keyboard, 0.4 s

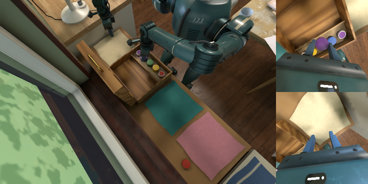R -243 673 673, 0 100 1, -18 -1 98, 47. L -39 694 484, -17 99 0, 7 1 100, 42. Base. Camera 829, -10 93 34, 99 10 0

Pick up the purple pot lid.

L> a23 f12 w67 e6 x9
